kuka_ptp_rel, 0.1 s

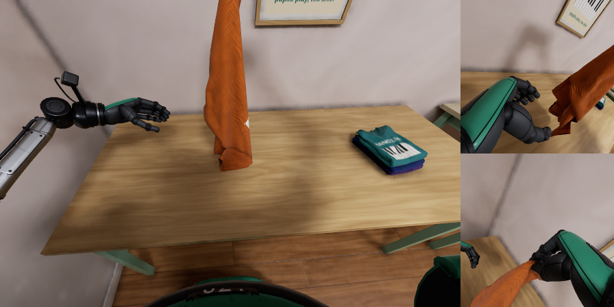R joints 118 37 -76 84 97 -64 22, 545 -43 610, 21 30 -93, 79 51 34, 0, tips 14 45 123, 23 51 126, 5 53 126, -12 47 122, -28 49 109. L joints 32 49 -22 91 107 -57 17, 529 175 291, -18 -87 -46, -98 20 0, 60, tips 15 -9 125, 21 -84 126, 4 -84 125, -13 -85 122, -27 -87 109. Torso joints 345. Base. Camera 97 -5 601, 67 -5 -74, -7 -100 0

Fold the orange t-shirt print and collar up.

R: PTP_REL {A1 -0.91, A2 -0.28, A3 1.11, A4 -1.27, A5 1.86, A6 -0.33, A7 -4.05}
